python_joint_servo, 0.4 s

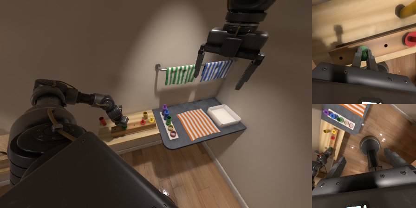R joints 144 -14 -110 66 -85 61 164, 454 56 618, 0 0 -100, 0 -100 0, 110. L joints 56 79 -95 109 -44 -28 132, 374 530 93, 23 9 -97, 37 -93 0, 15. Torso joints 880. Base. Head 35 44. Camera 118 47 780, 60 41 -69, 57 -82 0
right.servo_j([2.508, -0.251, -1.921, 1.159, -1.477, 1.059, 2.859])
right.gripper.move(0.110)
left.servo_j([0.975, 1.374, -1.651, 1.897, -0.771, -0.483, 2.309])
left.gripper.move(0.015)
torso.move(0.880)
base.move(0.000, 0.000, 0.000)
head.move(0.603, 0.761)

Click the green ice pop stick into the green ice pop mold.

left.servo_j([1.079, 1.448, -1.563, 2.021, -0.989, -0.449, 2.412])
left.gripper.move(0.000)
